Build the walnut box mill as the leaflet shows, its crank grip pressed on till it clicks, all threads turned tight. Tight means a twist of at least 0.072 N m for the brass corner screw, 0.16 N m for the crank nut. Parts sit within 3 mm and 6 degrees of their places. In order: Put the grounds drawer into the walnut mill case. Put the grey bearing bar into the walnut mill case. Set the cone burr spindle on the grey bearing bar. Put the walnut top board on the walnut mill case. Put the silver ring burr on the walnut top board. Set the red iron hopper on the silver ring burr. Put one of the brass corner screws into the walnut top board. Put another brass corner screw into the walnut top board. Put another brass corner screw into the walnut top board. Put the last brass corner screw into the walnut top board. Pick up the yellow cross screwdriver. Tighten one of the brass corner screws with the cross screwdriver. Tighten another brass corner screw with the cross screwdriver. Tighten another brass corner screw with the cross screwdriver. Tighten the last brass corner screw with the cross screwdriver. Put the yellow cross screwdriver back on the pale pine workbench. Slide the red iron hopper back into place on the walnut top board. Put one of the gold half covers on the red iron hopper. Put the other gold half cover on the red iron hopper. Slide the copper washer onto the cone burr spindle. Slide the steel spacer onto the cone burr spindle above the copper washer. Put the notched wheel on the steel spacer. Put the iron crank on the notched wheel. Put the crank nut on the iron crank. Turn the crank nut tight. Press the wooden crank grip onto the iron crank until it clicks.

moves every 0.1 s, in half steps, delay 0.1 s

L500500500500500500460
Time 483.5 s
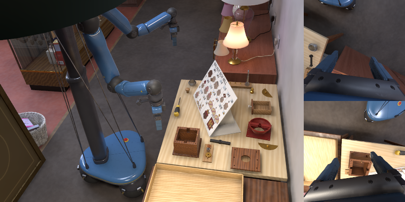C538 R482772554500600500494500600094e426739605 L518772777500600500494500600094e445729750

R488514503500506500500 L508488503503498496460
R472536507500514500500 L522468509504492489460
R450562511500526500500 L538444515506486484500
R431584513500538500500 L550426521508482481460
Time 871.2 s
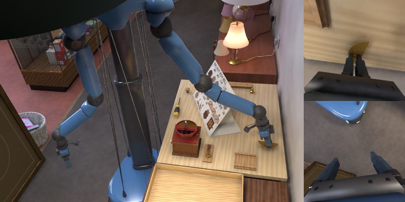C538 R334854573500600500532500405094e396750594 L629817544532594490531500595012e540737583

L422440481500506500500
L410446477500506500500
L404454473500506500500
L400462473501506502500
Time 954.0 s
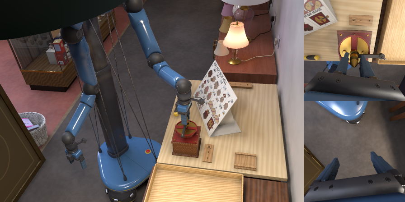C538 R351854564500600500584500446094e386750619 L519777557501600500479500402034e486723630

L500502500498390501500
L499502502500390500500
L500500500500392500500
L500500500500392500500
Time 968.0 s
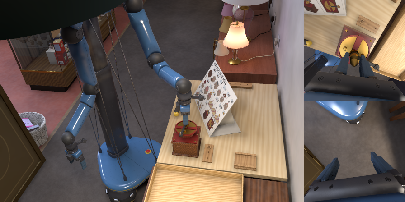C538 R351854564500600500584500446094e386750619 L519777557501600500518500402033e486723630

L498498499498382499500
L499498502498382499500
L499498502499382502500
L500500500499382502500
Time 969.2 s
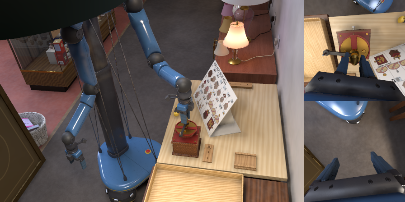C538 R351854564500600500584500446094e386750619 L519775557501600500527500596033e486722630

L500498500498384499500
L500500500500382500500
L500498500500382500500
L500498500498382499500
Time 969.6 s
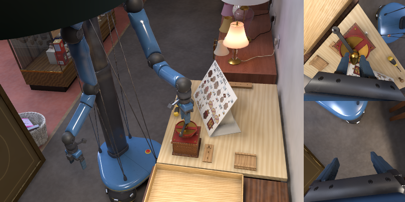C538 R351854564500600500584500446094e386750619 L519775557501600500443500582033e486722630

L500500500498384499500
L500500500498396501500
L500498500499414502467
L499500502500448500500
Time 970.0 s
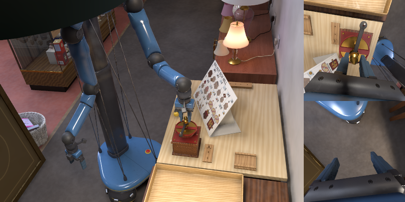C538 R351854564500600500584500446094e386750619 L519774557501600500401501514033e486722630

hold
L498500499500498500500
L500500500
L500502500500500500500
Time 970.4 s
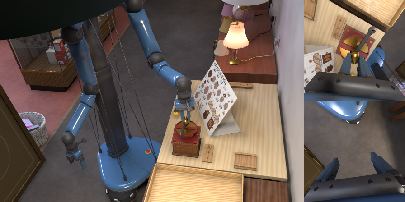C538 R351854564500600500584500446094e386750619 L519774557501600500400501498020e486722630

hold
hold
L500514500500530500500
L500524500500562500500
L500528500500582500500
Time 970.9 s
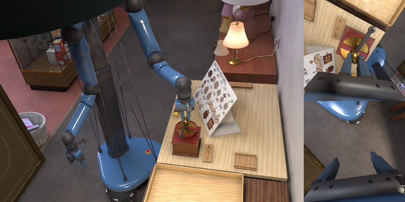C538 R351854564500600500584500446094e386750619 L519774557501600500401501514020e486722630

L500528500502592501500
L500528500502594501500
L500528500502596501500
L500528500502596499500
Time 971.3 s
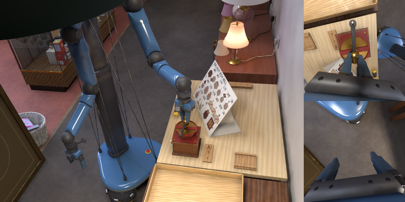C538 R351854564500600499584500446094e386750619 L519774557500600499432501573020e486722630

L500528500501594498500
L500528500500586500500
L500528500500574500500
L500528500500544500500
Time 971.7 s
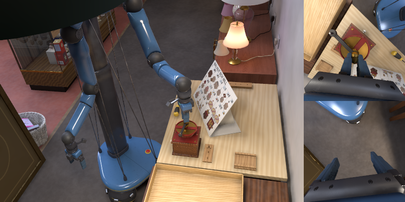C538 R350854564500600499584500446094e386750619 L519774557501600500491500600020e486722630

L500528500500516500500
hold
hold
hold
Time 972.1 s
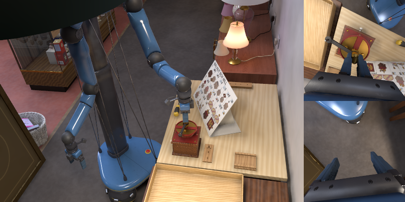C538 R350854564500600500584500446094e386750619 L519774557501600500504500600020e486722630

L500536500
L500542500
L500548500
L500552500502506501500
L500554500502530501500
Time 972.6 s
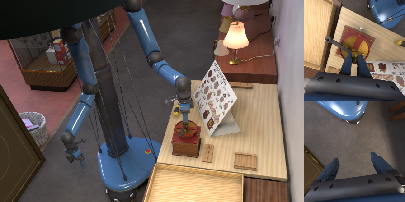C538 R350854564500600499584499446094e386750619 L519774557501600499505501600020e486721629

L500554500502556501500
L500554500502570501500
L500554500502574501500
L500554500502572501500
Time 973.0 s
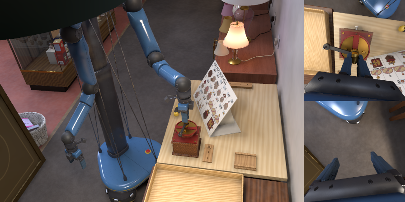C538 R350854564500600499584499446094e386750619 L519774557502600499545500589020e486721629

L499554502501572502500
L499554502503572503500
L499554502504572501500
L499554502504574501500
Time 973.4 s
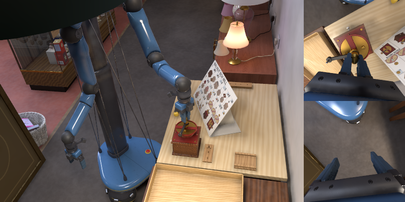C538 R350854564500600499584499446094e386750619 L519774557502600499584499554020e486722629

L499554502504574501500
L499554502504574501500
L499554502504574501500
L499554502504574501500
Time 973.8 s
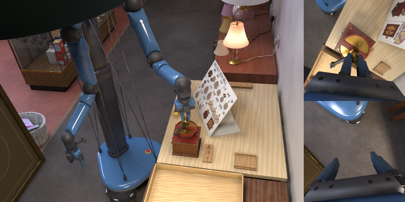C538 R350854564500600499584499446094e386750619 L519774557501600498600499503020e486722630

L499554502504570501500
L499554502504546501500
hold
hold
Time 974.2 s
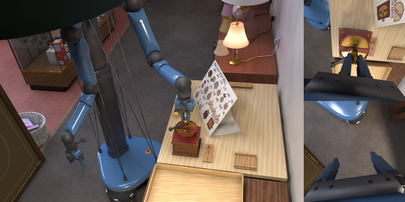C538 R350854564500600499584499446094e386750619 L519774557501600498594499465020e487722630

hold
L499542502
L499530502
L499518502
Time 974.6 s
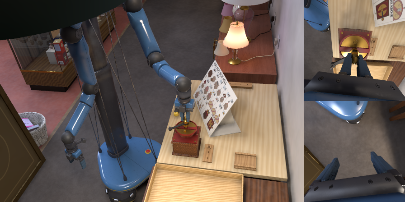C538 R350854564500600499584500446094e386750619 L519774557501600498593499464020e486722630

L499508502504496501500
L500506500502468501500
L500506500500438500500
L499506502500416500500
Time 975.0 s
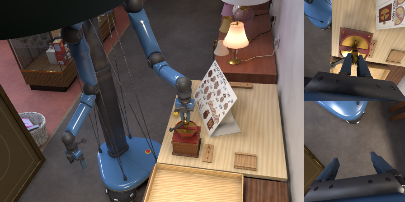C538 R351854564500600500584500446094e386750619 L519774557500600500599499487020e486723630

L499506502500404500500
L500506500500408500500
L500506500500424500500
L500506500500456500500
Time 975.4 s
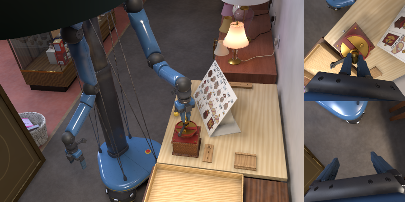C538 R351854564500600500584500446094e386750619 L519774557501600500586499550020e486723630

hold
hold
L499506502499500502514
hold
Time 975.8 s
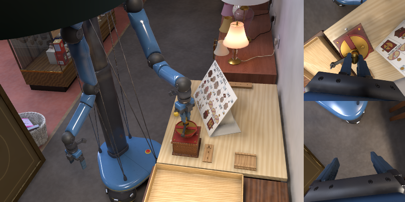C538 R351854564500600500584500446094e386750619 L519774557501600499583499556020e486723630

hold
L498506499502500501500
L499500498
L499488498
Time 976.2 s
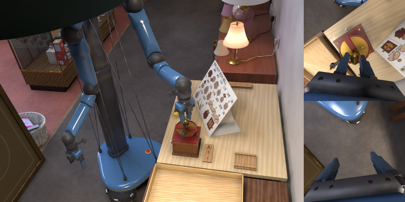C538 R351854564500600500584500446094e386750619 L519775557501600500583499556034e486722630

L500474500499502498512
L499458502
L501452513496502499500
L508464546492506498500
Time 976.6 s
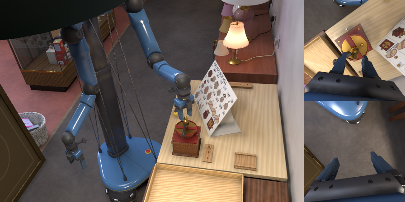C538 R351854564500600500584500446094e386750619 L518766558502600498583499555046e486723631

L512482582489512495500
L513496599487514494500
L514504604487514494500
L514508602487516494500
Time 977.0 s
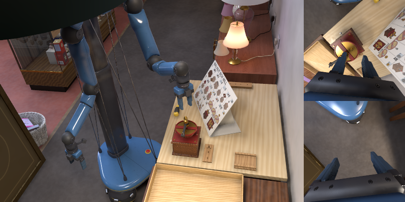C538 R351854564500600500584500446094e386750619 L521763578506599488588501547046e482737649

L512510601490516493500
L512514601492516491500
L513516599492516491500
L513516599494516492500
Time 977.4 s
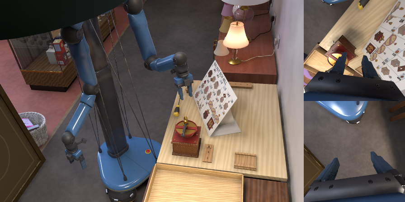C538 R351854564500600500584500446094e386750619 L524766600509597479593499536046e476746668

L512518601494516492500
L512520601496516493500
L512522601498516491500
L513524599500518492500
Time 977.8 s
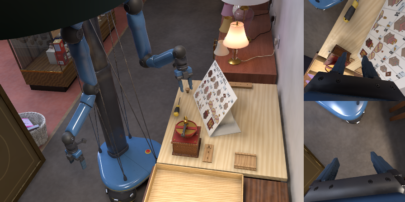C538 R351854564500600500584500446094e386750619 L527769622512596474597494524046e466750684

L513526599502518492500
L511528599504516495500
L511532599503516497500
L511536599505516497500
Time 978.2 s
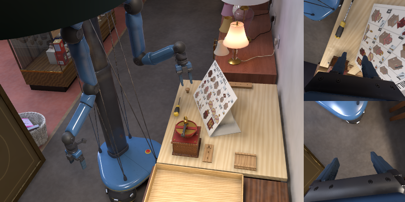C538 R351854564500600500584500446094e386750619 L529775644513596473599490511046e456750692

L512538597507516498500
L510542595506516500500
L508548594505516504500
L509554590505516506500
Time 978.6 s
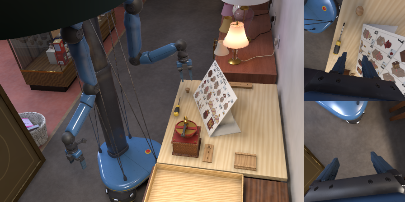C538 R351854564500600500584500446094e386750619 L531784665509596475599490498046e450750691

L511560586505516506500
L509568577502516507500
L506576566500516508500
L503578549500514508500
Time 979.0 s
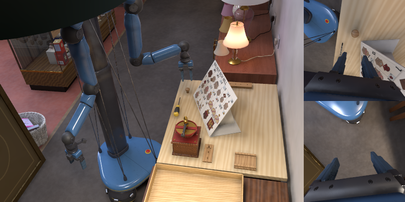C538 R351854564500600500584500446094e386750619 L533799682501597475599495485046e453750689

L504574530500510506500
L502556515500506506500
L501536504
L500518500
